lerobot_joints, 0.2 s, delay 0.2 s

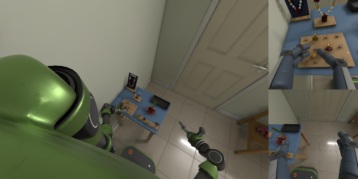R joints 16 -23 120 58 -78 44, 465 -189 275, 76 11 -64, 14 -99 0, 126, tips 0 -75 146, 12 74 147, -12 74 147. L joints 47 -9 74 51 -77 -2, 429 375 55, 75 9 -66, -8 -97 -22, 17, tips 0 18 145, 12 -16 147, -12 -16 147. Torso joints 810. Base. Head 32 56. Camera 91 38 1024, 48 30 -83, 54 -84 0
{"right_j1.pos": 15.6, "right_j2.pos": -22.8, "right_j3.pos": 120.3, "right_j4.pos": 57.6, "right_j5.pos": -77.9, "right_j6.pos": 44.2, "right_grip.pos": 100, "right_thumb_x.pos": 0.0, "right_thumb_y.pos": -74.9, "right_thumb_z.pos": 145.6, "right_index_x.pos": 11.5, "right_index_y.pos": 73.7, "right_index_z.pos": 146.7, "right_middle_x.pos": -11.5, "right_middle_y.pos": 73.7, "right_middle_z.pos": 146.7, "left_j1.pos": 47.3, "left_j2.pos": -8.5, "left_j3.pos": 73.7, "left_j4.pos": 51.1, "left_j5.pos": -77.2, "left_j6.pos": -2.5, "left_grip.pos": 14, "left_thumb_x.pos": 0.0, "left_thumb_y.pos": 18.0, "left_thumb_z.pos": 145.4, "left_index_x.pos": 11.5, "left_index_y.pos": -16.4, "left_index_z.pos": 146.6, "left_middle_x.pos": -11.5, "left_middle_y.pos": -16.4, "left_middle_z.pos": 146.5, "t1.pos": 810.0, "forward.pos": 0.0, "left.pos": 0.0, "turn_left.pos": 0.0, "pan.pos": 32.5, "tilt.pos": 55.7}

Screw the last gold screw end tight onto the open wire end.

{"right_j1.pos": 15.7, "right_j2.pos": -22.8, "right_j3.pos": 120.3, "right_j4.pos": 57.6, "right_j5.pos": -77.9, "right_j6.pos": 44.2, "right_grip.pos": 100, "right_thumb_x.pos": 0.0, "right_thumb_y.pos": -74.8, "right_thumb_z.pos": 145.6, "right_index_x.pos": 11.5, "right_index_y.pos": 73.6, "right_index_z.pos": 146.8, "right_middle_x.pos": -11.5, "right_middle_y.pos": 73.6, "right_middle_z.pos": 146.8, "left_j1.pos": 35.2, "left_j2.pos": 4.4, "left_j3.pos": 72.5, "left_j4.pos": 33.0, "left_j5.pos": -99.3, "left_j6.pos": 40.1, "left_grip.pos": 14, "left_thumb_x.pos": 0.0, "left_thumb_y.pos": 18.1, "left_thumb_z.pos": 145.4, "left_index_x.pos": 11.5, "left_index_y.pos": -15.9, "left_index_z.pos": 146.1, "left_middle_x.pos": -11.5, "left_middle_y.pos": -16.8, "left_middle_z.pos": 146.4, "t1.pos": 810.0, "forward.pos": 0.0, "left.pos": 0.1, "turn_left.pos": 0.0, "pan.pos": 32.4, "tilt.pos": 55.7}
